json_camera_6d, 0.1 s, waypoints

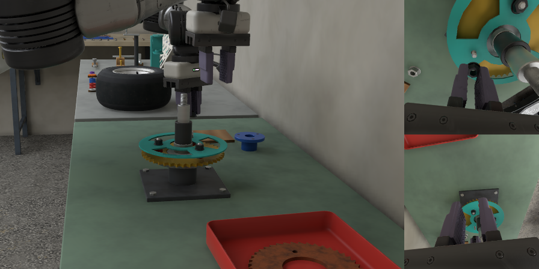R 24 -100 914, -2 96 26, -95 6 -29, 23. L -29 -56 1188, 2 98 22, -75 16 -64, 14. Base. Camera 418, 3 -96 -27
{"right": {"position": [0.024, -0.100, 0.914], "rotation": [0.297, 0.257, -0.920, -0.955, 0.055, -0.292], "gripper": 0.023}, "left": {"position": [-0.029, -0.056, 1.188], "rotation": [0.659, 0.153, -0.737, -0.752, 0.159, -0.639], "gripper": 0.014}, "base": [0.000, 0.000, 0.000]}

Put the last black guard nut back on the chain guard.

{"right": {"position": [0.024, -0.100, 0.915], "rotation": [0.297, 0.258, -0.920, -0.955, 0.055, -0.292], "gripper": 0.023}, "left": {"position": [-0.029, -0.040, 1.188], "rotation": [0.659, 0.154, -0.736, -0.752, 0.154, -0.641], "gripper": 0.008}, "base": [0.000, 0.000, 0.000]}
